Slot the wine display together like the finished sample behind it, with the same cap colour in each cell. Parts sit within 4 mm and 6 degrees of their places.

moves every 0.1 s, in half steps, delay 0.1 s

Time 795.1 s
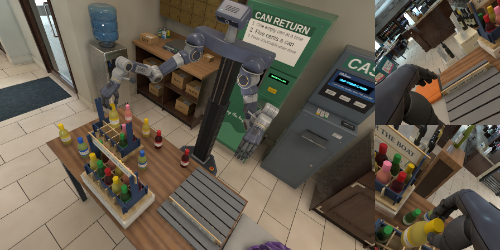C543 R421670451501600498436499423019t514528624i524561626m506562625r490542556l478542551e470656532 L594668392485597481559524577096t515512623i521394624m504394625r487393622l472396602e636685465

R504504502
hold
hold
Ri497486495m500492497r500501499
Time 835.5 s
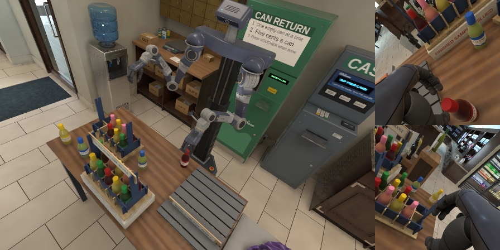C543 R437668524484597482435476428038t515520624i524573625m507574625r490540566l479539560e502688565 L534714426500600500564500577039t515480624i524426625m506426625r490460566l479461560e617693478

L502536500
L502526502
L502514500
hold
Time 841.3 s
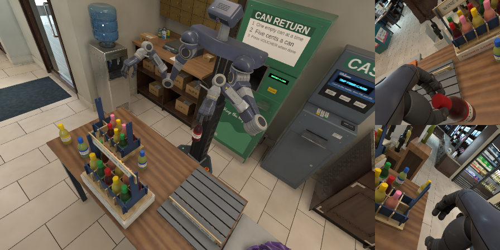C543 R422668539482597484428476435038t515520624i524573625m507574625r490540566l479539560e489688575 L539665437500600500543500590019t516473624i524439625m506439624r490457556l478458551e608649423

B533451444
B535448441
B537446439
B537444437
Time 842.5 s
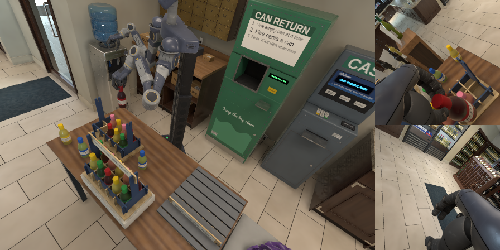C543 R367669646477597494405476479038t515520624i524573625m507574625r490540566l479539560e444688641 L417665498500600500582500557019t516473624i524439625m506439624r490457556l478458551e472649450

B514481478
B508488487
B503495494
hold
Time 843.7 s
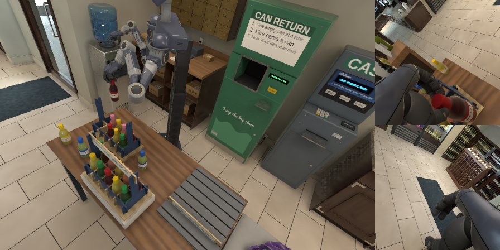C543 R365669662476597496404476486038t515520624i524573625m507574625r490540566l479539560e441688652 L404665511500600500586500550019t516473624i524439625m506439624r490457556l478458551e454649460

L498498484500494500500e511484489
L490498465500486500500e526468479
L486498444500476502500e539456472
L483500430500470502500e545448468
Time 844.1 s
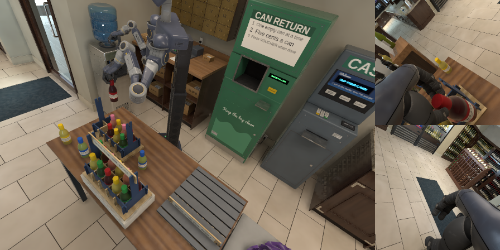C543 R365668662476597496404476486038t515520624i524573625m507574625r490540566l479539560e441688652 L403665507500600500584500555019t516473624i524439625m506439624r490457556l478458551e457646457

L481510428500468502500e541446474
L484520438500470502500e532454481
L492530463500478500500t501481494m501506497e515482493
L497532488500486500500e502506500
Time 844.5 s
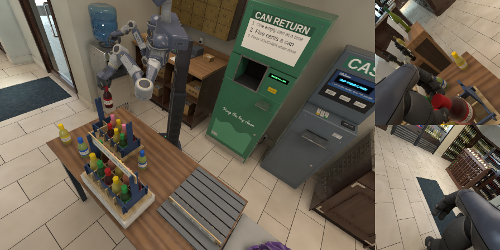C543 R365668662476597496404476486038t515520624i524573625m507574625r490540566l479539560e441688652 L398668492499600500569501573019t516473624i524439625m506439624r490457556l478458551e466635452

L500518498e500510502
Le500502500
L504498502
hold
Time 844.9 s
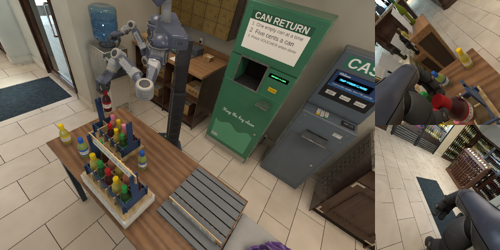C543 R365668662476597496404476486038t515520624i524573625m507574625r490540566l479539560e441688652 L398673490499600500564501577019t515473624i524439625m507439624r490457556l478458551e466636452

hold
hold
hold
L502496502
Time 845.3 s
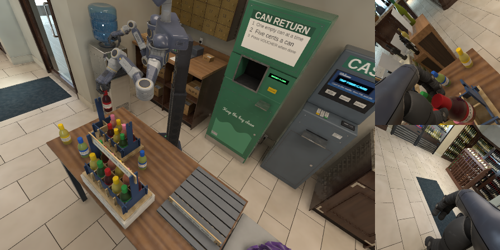C543 R365668662476597496404476486038t515520624i524573625m507574625r490540566l479539560e441688652 L398673490499600500564501577019t515473624i524439625m507439624r490457556l478458551e466636452

hold
L502498502
Lt503480494
hold
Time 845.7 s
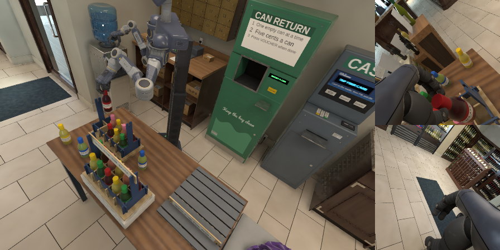C543 R365668662476597496404476486038t515520624i524573625m507574625r490540566l479539560e441688652 L398673490499600500564501577019t515473624i524439625m507439624r490457556l478458551e466636452

L500508500
L498524502502498500500
L496544504
L496564504e505526507
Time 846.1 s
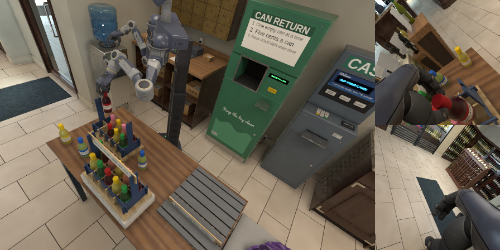C543 R365668662476597496404476486038t515520624i524573625m507574625r490540566l479539560e441688652 L397677490499600501563500577019t515473624i524439625m507439624r490457556l478458551e466637452

L494570503e503524506
L495564506e501526508
L497554508e499524508
L497546506e499520508
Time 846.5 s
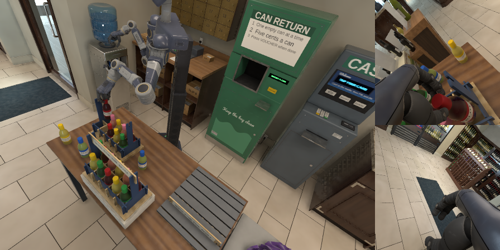C543 R365668662476597496404476486038t515520624i524573625m507574625r490540566l479539560e441688652 L395692491499600501563500577019t515473624i524439625m507439624r490457556l478458551e467643454

L500538504e499516506
L502532502500498502500e502512504
L502534500
L502542500
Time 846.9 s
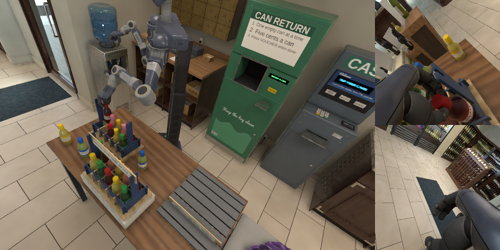C543 R365668662476597496404476486038t515520624i524573625m507574625r490540566l479539560e441688652 L395701492498600500563501578019t515473624i524439625m507439624r490457556l478458551e467647456

L502550500
L502556500
L502552500e499516508
L502540502e497510506
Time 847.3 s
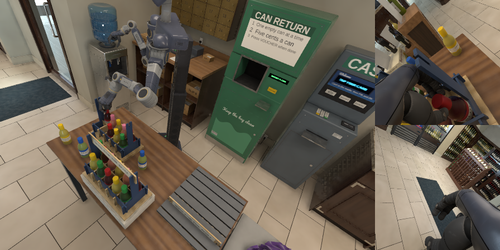C543 R365668662476597496404476486038t515520624i524573625m507574625r490540566l479539560e441688652 L395713492498600500563501578019t515473624i524439625m507439624r490457556l478458551e468652458

L502524502e500506502
L504508500t504480494i497514495m499506498
hold
hold
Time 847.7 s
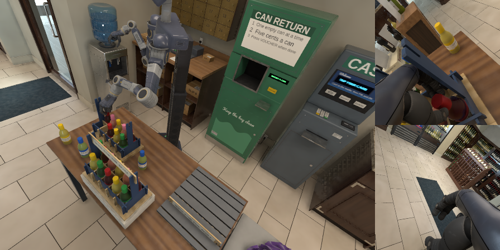C543 R365668662476597496404476486038t515520624i524573625m507574625r490540566l479539560e441688652 L394717492498600500563501578019t516473624i523439625m506439624r490457556l478458551e468653458

hold
L502504500t502490498i499507498m500503499
Lt500499500i501500500m501500500
Lt500501500i500498500m500498500
L504500500t500502500i500497500m500497500
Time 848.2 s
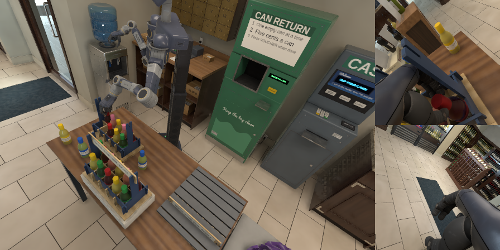C543 R365668662476597496404476486038t515520624i524573625m507574625r490540566l479539560e441688652 L394717492498600500563501578021t516475624i523438626m506439624r490457556l478458551e468653458

L502480500t500503500i499496500m500496500
L504456498t500508500i500490500m500490500r500501502l500501501
L514436483t500507500m500490501r500504504l501503503
L524428462t500503500r500501505l501502505e537454476
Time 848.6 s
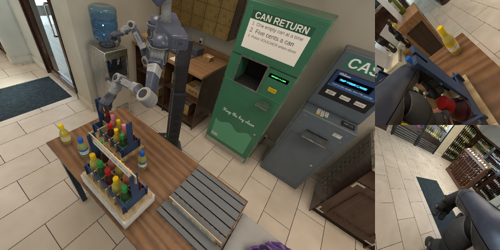C543 R365668662476597496404476486038t515520624i524573625m507574625r490540566l479539560e441688652 L395711491498600500563501578034t516480624i523431626m506431624r490457557l478459552e469652458

L523452432r500501503l500501503e557448478
L516484405500502498500r500500506l500500502e570454485
L511498391l500500502e571458491
L509500390t499499500i501500500r500501505e561464496
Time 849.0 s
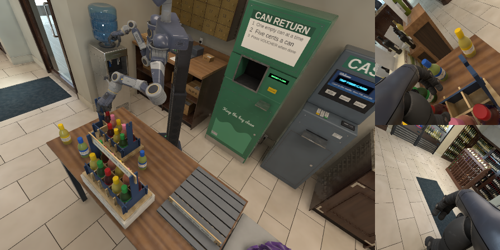C543 R365668662476597496404476487038t515520624i524573625m507574625r490540566l479539560e441688652 L399703474499600500563500577040t516481624i523427626m506426625r490460563l478461556e481642453

L509500392r500500502e548466499
L511500393l501500502e536470502
L511500393498500498500e526474501
L511502393e518478500
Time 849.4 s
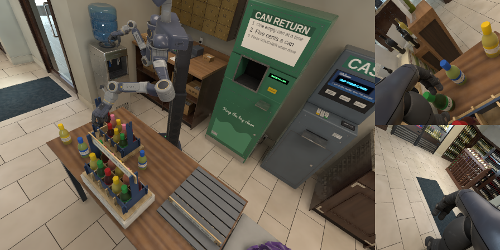C543 R365668662476597496404476486038t515520624i524573625m507574625r490540566l479539560e441688652 L401704450500600500563500577039t515480624i524427626m506426625r490460566l479461558e492634453

L510512401l500500501e510484499
L509522416l500500501
L507532450
L504534482
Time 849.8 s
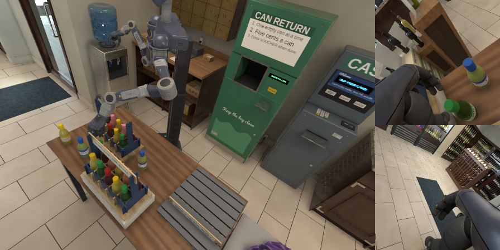C543 R365668662476597496404476486038t515520624i524573625m507574625r490540566l479539560e441688652 L403707429501600500563499577039t515480624i524427626m506426625r490460566l479461559e495631453

L502522498
hold
hold
hold
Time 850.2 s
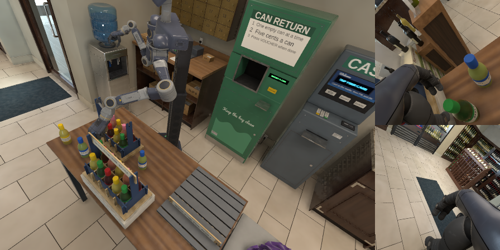C543 R365668662476597496404476486038t515520624i524573625m507574625r490540566l479539560e441688652 L403712428500600500564500577039t515480624i524427626m506426625r490460566l479461559e494634453

L502512502
L502526502
L502534504e494520503
L502536504e494518503
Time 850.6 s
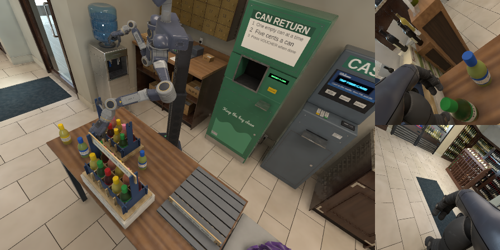C543 R365668662476597496404476486038t515520624i524573625m507574625r490540566l479539560e441688652 L403715428500600500563500577039t515480624i524427626m506426625r490460566l479461559e494636454

L504532502
L504524502
L502512500
hold
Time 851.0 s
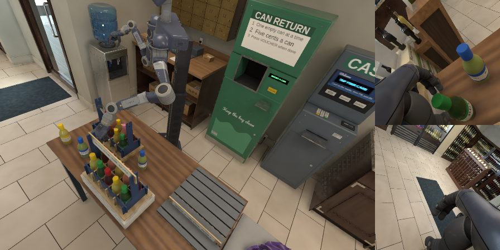C543 R365668662476597496404476486038t515520624i524573625m507574625r490540566l479539560e441688652 L403722429500600500563500577039t515480624i524427626m506426625r490460566l479461559e493640454

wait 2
Lt500495500i500506500m500505500
hold
Li500506500m500505500
Lt500496500i500506500m500505500
